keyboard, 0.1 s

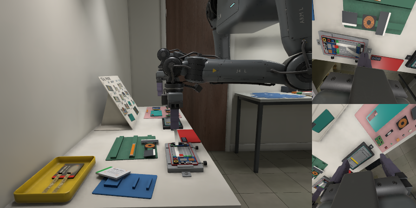R 46 111 1025, 0 100 0, 50 0 87, 94. L 63 187 634, 0 100 -1, 1 1 100, 0. Base. Camera 273, 0 17 99, 100 3 0

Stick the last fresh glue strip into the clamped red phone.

L> d6 f4 s6
